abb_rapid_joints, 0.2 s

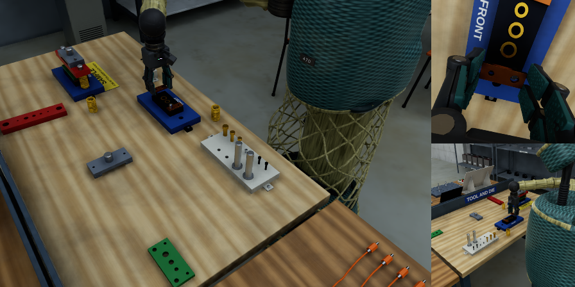R joints 90 73 90 127 -90 -90 -32, 570 -344 905, 0 -1 -100, 100 -8 1, 55. Torso joints 587. Base. Camera 1162 624 1632, -50 -56 -67, -75 66 1
MoveAbsJ [89.9,73.1,90.3,127.0,-90.3,-90.3,-31.6], vmax, fine, tool0;
g_MoveTo 55.3;
Set_torso [587.4];
Set_base [0.0,0.0,0.0];

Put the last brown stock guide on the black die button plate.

MoveAbsJ [89.7,73.2,90.0,127.1,-90.7,-89.9,-31.5], vmax, fine, tool0;
g_MoveTo 45.6;
